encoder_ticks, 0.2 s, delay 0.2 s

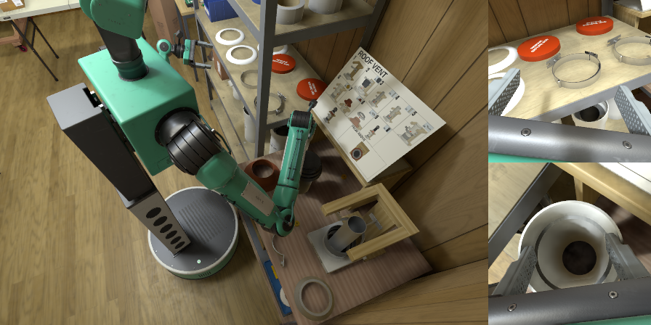R joints 21 33 -25 115 37 -81 9, 597 -205 961, 51 27 -81, 47 -88 0, 80. L joints -2 7 37 132 74 -83 -59, 476 339 1095, 79 -57 -23, -62 -73 -30, 110. Torso joints 734. Base. Camera -61 -641 1813, 33 44 -83, 79 -61 -1
2292,2418,1763,3356,2467,1127,2148,80,2024,2132,2474,3552,2886,1100,1375,110,734,0,0,2048

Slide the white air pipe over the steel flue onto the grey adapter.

2294,2418,1763,3356,2468,1124,2149,87,2024,2132,2474,3552,2886,1100,1375,110,734,0,0,2048
